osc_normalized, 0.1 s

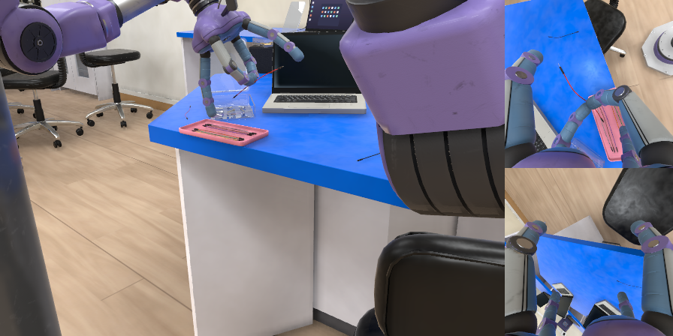R 679 -364 961, 52 -9 -85, -13 98 -18, 195, tips 0 -110 179, 109 0 179, 0 109 179, -109 0 179. L 678 193 883, 11 -53 -84, -94 -32 8, 0, tips 0 7 163, 115 0 177, 0 -8 162, -116 0 177. Camera -105 -419 1078, 73 58 -36, 61 -79 -4

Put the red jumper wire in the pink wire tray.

[0.000, 0.000, 0.000, 0.000, 0.000, 0.000, -1.00, 0.000, 0.000, 0.000, 0.000, 0.000, 0.000, 0.000, 0.000, 0.000, 0.000, 0.000, 0.000, -0.017, 0.113, -0.051, 0.088, -0.001, -0.027, 1.00, 0.000, 0.000, 0.000, 0.000, 0.000, 0.000, 0.000, 0.000, 0.000, 0.000, 0.000, 0.000]
